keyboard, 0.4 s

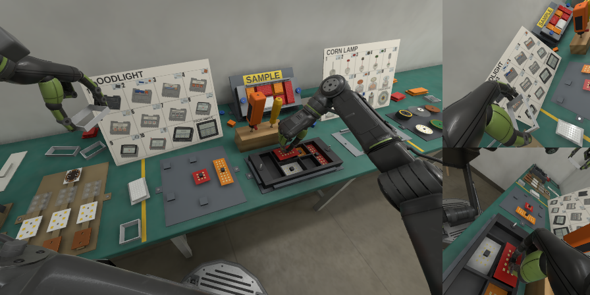R 231 445 392, 3 100 -5, -96 1 -27, 1, tips 15 36 124, 16 58 125, 6 45 63, -10 43 56, -22 42 51. L -306 234 313, 0 100 -1, -21 -1 -98, 74, tips 15 -3 125, 23 -92 126, 6 -92 125, -10 -43 56, -22 -42 51. Base. Head 12 48. Camera 506, 0 75 67, 100 0 0

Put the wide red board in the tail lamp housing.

R> d3 f8 w2 x1 L> x15
